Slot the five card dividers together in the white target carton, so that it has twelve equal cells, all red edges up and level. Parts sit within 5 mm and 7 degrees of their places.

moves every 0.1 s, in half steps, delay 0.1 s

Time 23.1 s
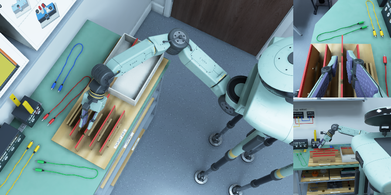C568 R452835358469577445413500549020e546803439

R500500500500500500500
hold
R500502500
R500516500
R500532500
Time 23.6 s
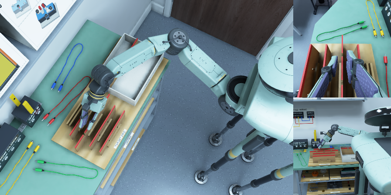C568 R452836357469577445413500549020e546803440

R500546500
R500550500
R500542500
R500530500
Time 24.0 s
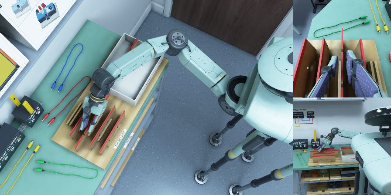C568 R452845357469577445413500549020e546808441

R500514500
R500506500
R500500500
R500500500500500500480
hold
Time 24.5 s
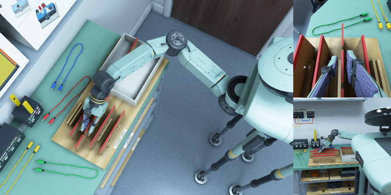C568 R452847357469577445413500549020e546809441

hold
hold
hold
hold
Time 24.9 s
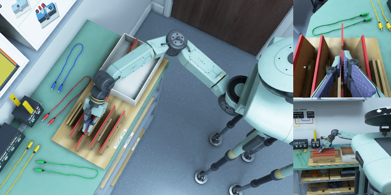C568 R452847357469577444413500549003e546809441

hold
hold
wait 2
R500480500e503484498
R500458500
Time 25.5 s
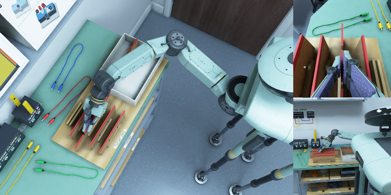C568 R452847357469577444413500549003e546808441

R500428500
R501410502
R510400513
R522404529
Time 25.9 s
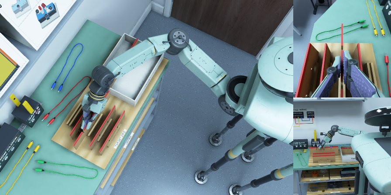C568 R452832358469577444413500549003e547800439

R541430554
R555460574
R563484588502500499500
R566498591
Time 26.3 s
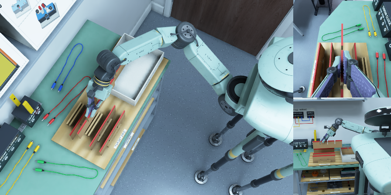C568 R461819370468577445413499549003e558796448

R566504588500498497500
R568506591500498497500
R567506590
R566504588e576512541
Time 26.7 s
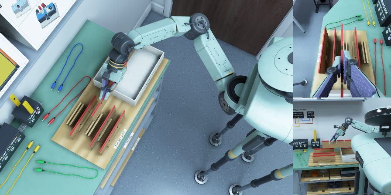C568 R475819389469578445413499549003e574800460

R566504588503500498500
R567506590
R567510590
R565514586500498497500
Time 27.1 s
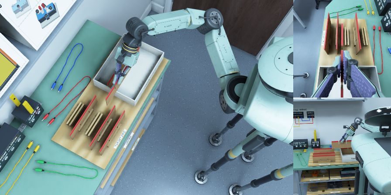C568 R488820407469579447413499550003e590803467

R555524574
R543532558
R525536536
R510532517502500499500
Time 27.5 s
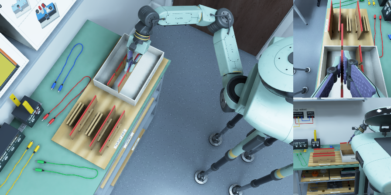C568 R499825421470579446413500549003e601809470

R504520505
hold
hold
hold
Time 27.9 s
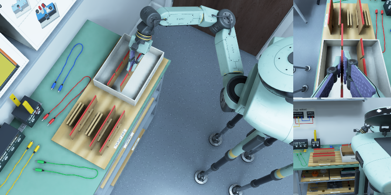C568 R500828422470579447413500549003e602810471

R500504500
R500508500
R500512500
R500512500
R500512500
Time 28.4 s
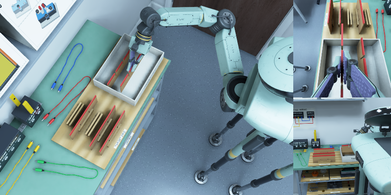C568 R500830422470579447413500549003e602811471

R499510498
R499510498
R500512497
R502512499
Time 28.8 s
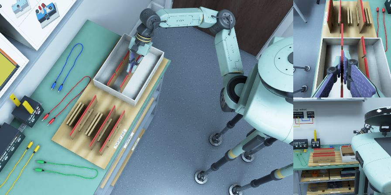C568 R499832422470579447413500549003e602812471

R501512502497500500500
R501510504496500501500
R501510504495500504500
R501510502
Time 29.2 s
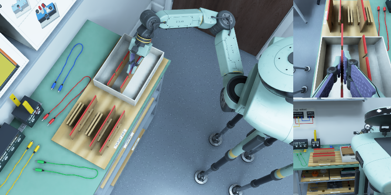C568 R500834422470578445413500549003e603815472

R501512502498500501500
R500512500
R500512500
R500512500e503500500
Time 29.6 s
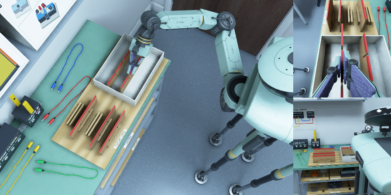C568 R500837422469577444413500549003e604817472

R500512500e503500500
R500512500e503502500
R500512500
R500512500
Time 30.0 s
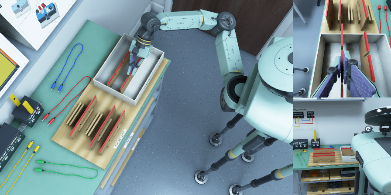C568 R500839422469577444413500549003e604817472

R500512500
R500512500
R500510500
R500512500
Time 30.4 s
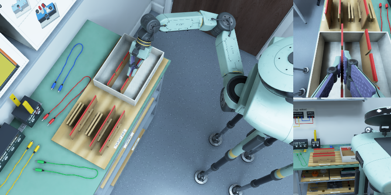C568 R500842422469577444413500549003e605819472

R500512500
R501512502
R501512502
R500512500
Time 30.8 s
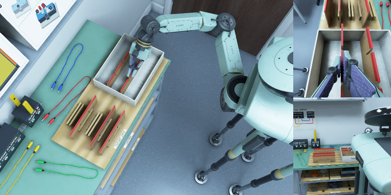C568 R500844422469577444413500549003e605820472

R500512500
R500508500
R500504500
hold
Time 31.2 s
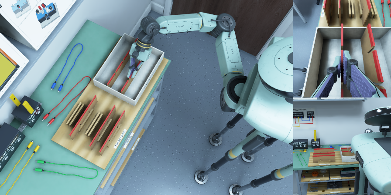C568 R500846422469577444413500549003e605821472

hold
R500502500500500500514
hold
hold
hold
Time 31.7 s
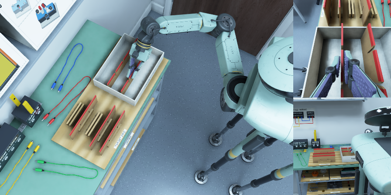C568 R500847422469577445413500549016e605821472

hold
hold
hold
hold
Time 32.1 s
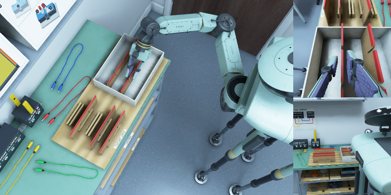C568 R500847422469577444413500549020e605821472

R500482500
R500462500
R500444500
R498440497
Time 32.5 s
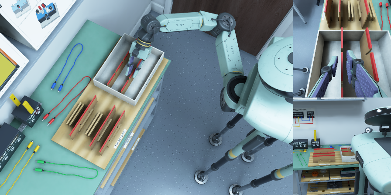C568 R500840422469577445413500549020e605818472

R481438482
R461446462
R438466444
R424484432
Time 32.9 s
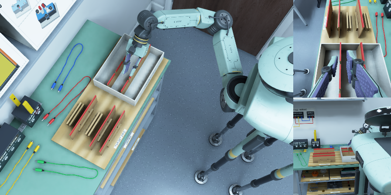C568 R493829416469577445413500549020e595811470

R418498424498500501500
R418504424
R419504426e415482464
R415504424e416484458
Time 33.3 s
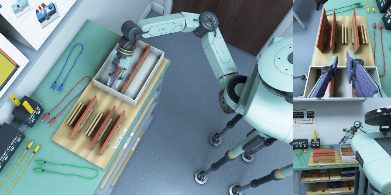C568 R476829400469577444413501548020e577807463

R415504424e418488454
R418506424e420494450
R418508424498500501500e417496442
R419510426
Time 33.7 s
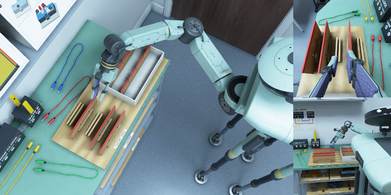C568 R459830384470577443412501548020e558805452

R429514436500502503500
R440518447
R459522466
R476522481
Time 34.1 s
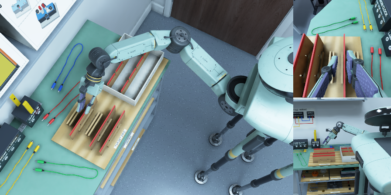C568 R447833372469576443412500548020e547806442

R490514493
hold
R500502500
hold
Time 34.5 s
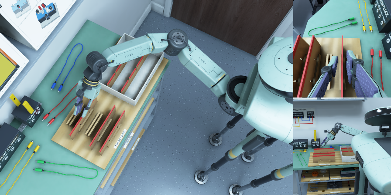C568 R445835372468576443413500549020e546807441

R500504500
R500516500
R500530500
R500544500
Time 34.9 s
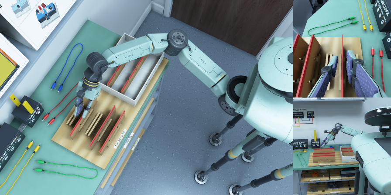C568 R445838371468576443413500549020e546809442

R500550500
R500544500
R500532503
R501514502
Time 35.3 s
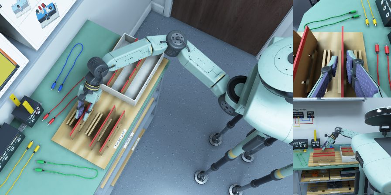C568 R445847372468576443413500549020e546813443

hold
R500500500
R500500500500500500480
hold
R500500500
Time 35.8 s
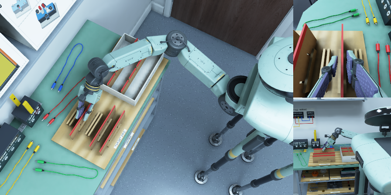C568 R445847372468576443413500549018e546813443

hold
hold
hold
hold
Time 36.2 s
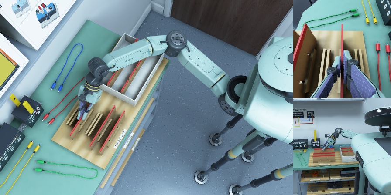C568 R445847372468576443413500549003e546813443

hold
R500480500
R500456500
R500426500
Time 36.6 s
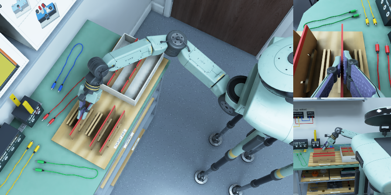C568 R445843372468576443413500549003e546811443

R500408500500502500500
R504400505500506500500
R510402513500514500500
R524420532499526498500
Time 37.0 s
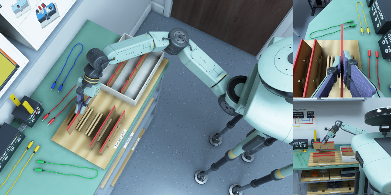C568 R446824373466576445415500553003e548801441

R537446552499534498500
R546474565499538498500e575474554
R550490567499538498500e576488555
R553500570500538497500e571500552
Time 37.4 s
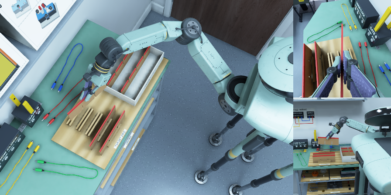C568 R455816385453576455432501573003e562795450

R554500572502538499500e572500546
R552502573500538497500e568508541
R552500573500538497500e569502536
R552500573500538497500e573490528
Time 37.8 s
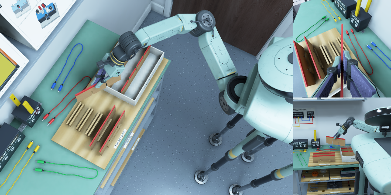C568 R466816400443577470455501589003e577795459

R554500572500538497500e571492524
R553502570500538497500e561504522
R553502570500538497500e563500518
R554502572500538497500e564494512
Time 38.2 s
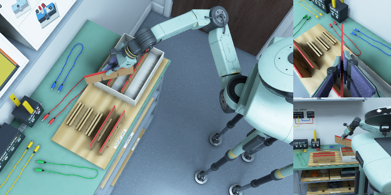C568 R477817415438577486481502598003e591795464

R555500574502540499500e557504512
R553500570500540497500e550506510
R552502573500540497500
R554500572502538496500
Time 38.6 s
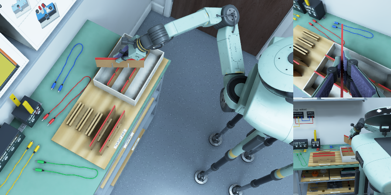C568 R488817430437578505510502600003e604795466

R553502570500536497500e548498501
R553506570500538497500e540516507
R553512570500538497500e539514506
R544518559502534499500
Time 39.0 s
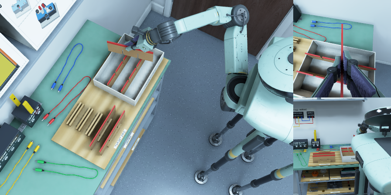C568 R500818445442579521535501594003e614796467

R535526546502528499500
R520530527502518499500
R510528513500510497500
R502520503
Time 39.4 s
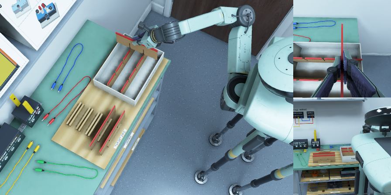C568 R505823451446579530549500587003e619796467

hold
hold
hold
R500502500
R500506500
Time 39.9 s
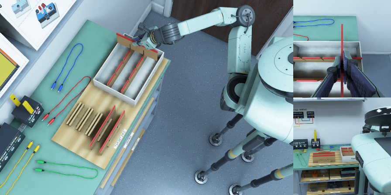C568 R505824452447579530549500587003e618796467

R500510500500500503500
R500512500
R500512500
R500512500
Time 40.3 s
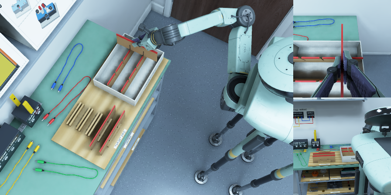C568 R505827452446579530549501587003e619798468

R500512500
R500512500
R500512500
R502512499
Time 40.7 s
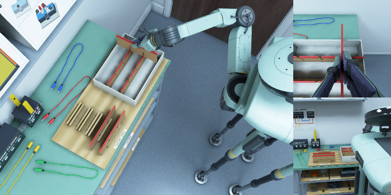C568 R505829451446579530549500587003e619799468

R500512500
R498512501
R497512502
R498512501
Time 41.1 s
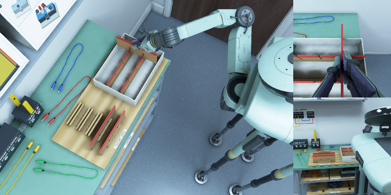C568 R504832452446579530549501587003e619800468

R500512500
R503512500501500502500
R504510499502500503500
R505510496504500505500
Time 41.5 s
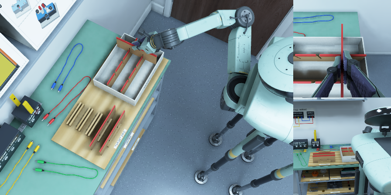C568 R505834452445578531549500587003e620801469

R503510498504500505500
R502510499
R502512499
R502512499
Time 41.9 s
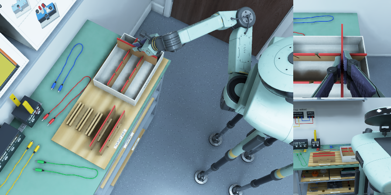C568 R505836451443576532549500587003e621803469

R500512500
R500512500
R500512500
R500512500
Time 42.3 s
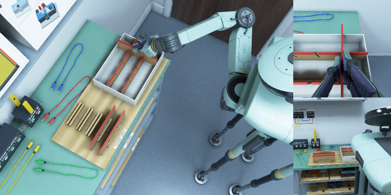C568 R505839451443576532549500587003e622804469

R500512500
R500512500
R500512500
R500512500
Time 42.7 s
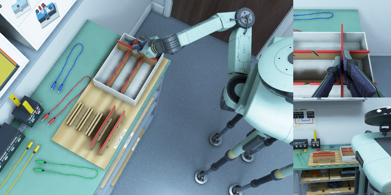C568 R505841451443576532549500587003e622805469

R500512500
R500512500
R500512500
R500512500
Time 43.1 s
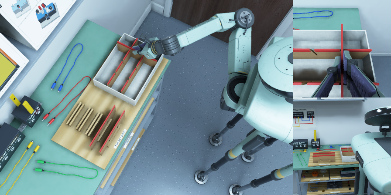C568 R505844451443576532549500587003e622806470

R500512500
R500512500
R500510500
R500506500
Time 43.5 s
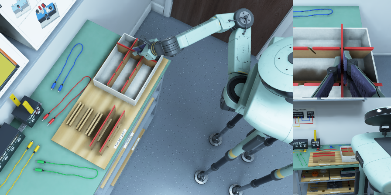C568 R505846451443576532549500587003e622807470

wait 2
R500502500500500500514
hold
R500502500
hold
